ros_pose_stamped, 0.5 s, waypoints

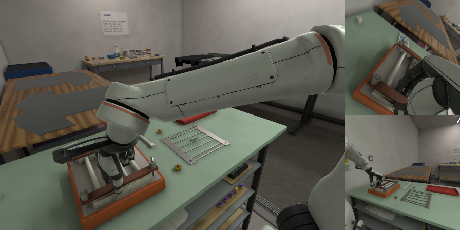R 455 270 90, -3 0 -100, 100 -2 -3, 20, tips 22 46 176, 34 87 179, 9 87 178, -14 57 92, -30 56 83. Base. Camera 57 355 468, 73 -53 -42, -60 -80 -2
pose: {position: {x: 0.4551, y: 0.2700, z: 0.0896}, orientation: {x: -0.715, y: -0.699, z: 0.010, w: 0.008}}
gripper: {position: 0.0200}
thumb: {thumb_x: 0.0215, thumb_y: 0.0456, thumb_z: 0.1765}
index: {index_x: 0.0339, index_y: 0.0867, index_z: 0.1785}
middle: {middle_x: 0.0090, middle_y: 0.0872, middle_z: 0.1776}
ring: {ring_x: -0.0139, ring_y: 0.0574, ring_z: 0.0920}
little: {little_x: -0.0303, little_y: 0.0558, little_z: 0.0829}
base: {forward: 0.0000, left: 0.0000, turn_left: 0.000}

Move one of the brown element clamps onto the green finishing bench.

pose: {position: {x: 0.4549, y: 0.2700, z: 0.1051}, orientation: {x: -0.715, y: -0.699, z: 0.010, w: 0.009}}
gripper: {position: 0.0042}
thumb: {thumb_x: 0.0226, thumb_y: 0.0630, thumb_z: 0.1715}
index: {index_x: 0.0319, index_y: 0.0743, index_z: 0.1755}
middle: {middle_x: 0.0081, middle_y: 0.0778, middle_z: 0.1746}
ring: {ring_x: -0.0138, ring_y: 0.0576, ring_z: 0.0843}
little: {little_x: -0.0293, little_y: 0.0576, little_z: 0.0762}
base: {forward: -0.0001, left: 0.0001, turn_left: 0.000}
